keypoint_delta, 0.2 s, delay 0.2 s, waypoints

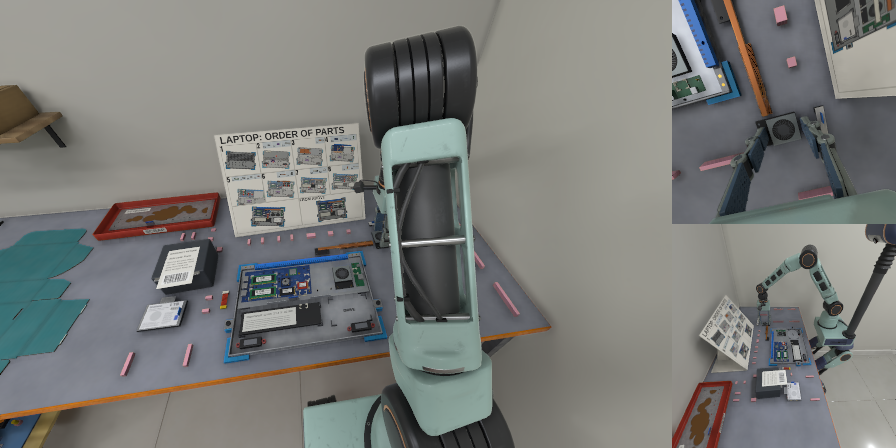R 141 561 543, 0 100 1, -15 -1 99, 58. Base. Camera 1384, 0 69 72, 100 0 0

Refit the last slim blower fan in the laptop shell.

R500500500496500520502500480 B500500500
